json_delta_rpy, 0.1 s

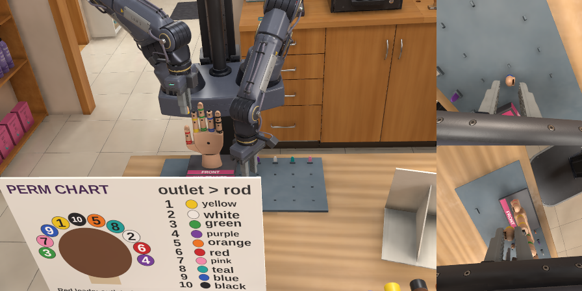R 425 -95 1060, 1 0 -100, -92 39 -1, 16. L 502 80 860, -1 1 -100, 76 -65 -1, 29. Camera 1580 63 1737, -81 -5 -58, 0 100 -9

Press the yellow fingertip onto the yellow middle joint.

{"right": {"position": {"x": -4.4, "y": 4.4, "z": 1.3}, "rotation": {"roll": 0.1, "pitch": 0.0, "yaw": 3.2}, "grip": 0.00}, "left": {"position": {"x": -0.2, "y": -0.1, "z": -0.3}}}
